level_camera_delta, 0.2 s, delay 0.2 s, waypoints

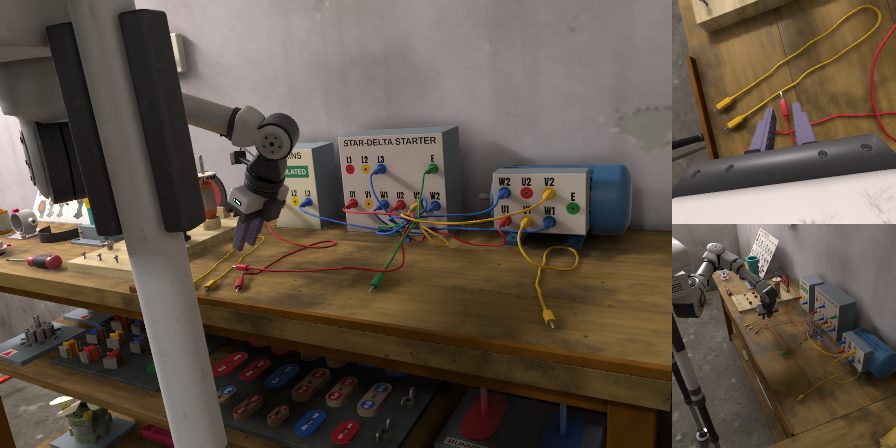R -202 284 995, -42 86 28, 56 0 83, 24. Base. Camera 343, -3 26 96, 99 11 0

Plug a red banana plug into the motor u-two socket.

R496519500500499500500 B500500500
